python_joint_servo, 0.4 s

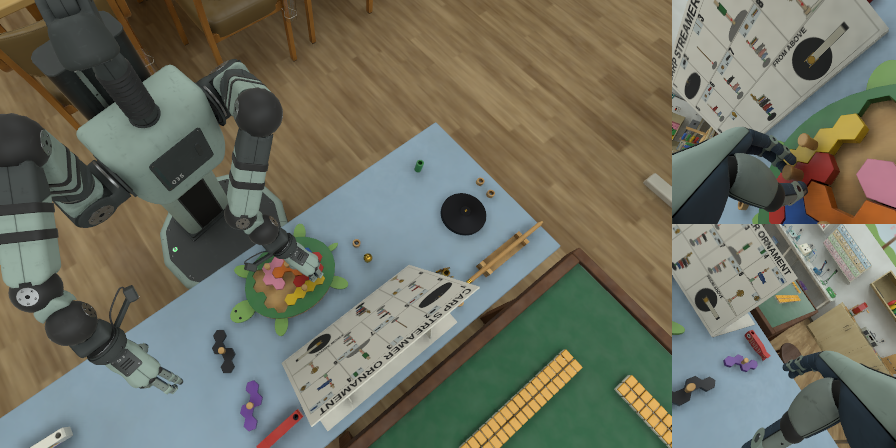R joints 170 -6 -36 118 -31 -20 -11, 459 -324 958, 0 0 -100, 100 0 0, 81, tips 13 -11 103, 20 89 104, 5 90 105, -8 33 56. L joints 132 -12 44 109 54 5 35, 491 32 761, 3 6 -100, -97 -24 -5, 19, tips 13 -24 105, 20 -56 105, 5 -55 105, -8 -33 55. Torso joints 552. Base. Camera 732 -116 1797, -25 27 -93, 73 68 0
right.servo_j([2.964, -0.101, -0.631, 2.061, -0.545, -0.343, -0.200])
right.gripper.move(0.081)
right.move_thumb(0.013, -0.011, 0.103)
right.move_index(0.020, 0.089, 0.104)
right.move_middle(0.005, 0.090, 0.105)
right.move_ring(-0.008, 0.033, 0.056)
left.servo_j([2.305, -0.202, 0.762, 1.896, 0.941, 0.093, 0.613])
left.gripper.move(0.019)
left.move_thumb(0.013, -0.024, 0.105)
left.move_index(0.020, -0.056, 0.105)
left.move_middle(0.005, -0.055, 0.105)
left.move_ring(-0.008, -0.033, 0.055)
torso.move(0.552)
base.move(0.000, 0.000, 0.000)

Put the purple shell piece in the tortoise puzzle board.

right.servo_j([2.857, -0.101, -0.644, 2.007, -0.614, -0.292, -0.196])
right.gripper.move(0.072)
right.move_thumb(0.013, -0.002, 0.104)
right.move_index(0.020, 0.077, 0.105)
right.move_middle(0.005, 0.081, 0.105)
right.move_ring(-0.008, 0.033, 0.055)
left.servo_j([2.382, -0.154, 0.790, 1.923, 0.946, 0.039, 0.576])
left.gripper.move(0.026)
left.move_thumb(0.013, -0.020, 0.105)
left.move_index(0.020, -0.058, 0.105)
left.move_middle(0.006, -0.058, 0.105)
torso.move(0.550)
